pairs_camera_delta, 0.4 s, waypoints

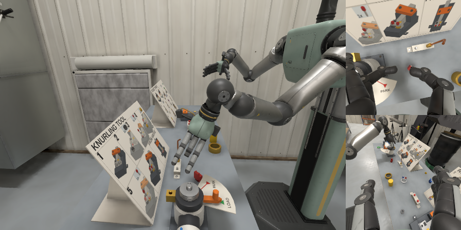R 264 -243 1002, -50 63 -59, -87 -34 37, 126, tips 0 -75 145, 23 74 147, 0 74 147, -23 74 147. L 56 126 577, -34 83 45, 35 -33 88, 23, tips 0 22 129, 23 -102 129, 0 -20 131, -23 -101 131. Base. Camera 475, -3 -94 -35

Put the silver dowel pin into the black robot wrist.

R: position x=+0 y=+0 z=+0 rotation rx=+0.0 ry=-0.1 rz=+0.1 | L: position x=-28 y=+65 z=+94 rotation rx=-0.2 ry=+8.1 rz=+2.7 grip=+1 thumb thumb_x=+0 thumb_y=+0 thumb_z=+0 index index_x=+0 index_y=+0 index_z=+0 middle middle_x=+0 middle_y=+0 middle_z=+0 ring ring_x=+0 ring_y=-2 ring_z=-2
